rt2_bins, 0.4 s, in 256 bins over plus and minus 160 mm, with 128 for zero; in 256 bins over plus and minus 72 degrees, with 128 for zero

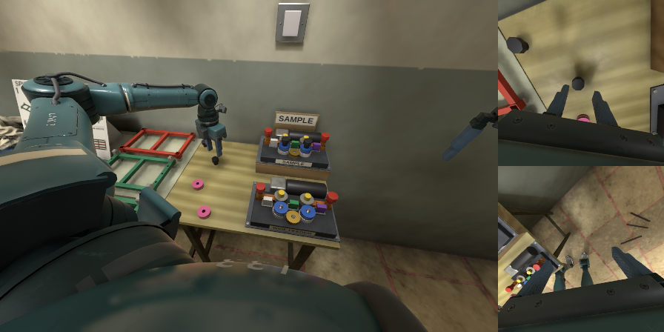R 546 -194 263, 0 0 -100, 0 -100 0, 110. L 433 452 74, 0 0 -100, -8 -100 0, 44. Base. Camera 96 48 480, 59 42 -69, 58 -81 0

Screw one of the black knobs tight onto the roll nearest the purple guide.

0 128 128 128 128 128 128 0 128 132 113 128 128 128 152 128 128 128
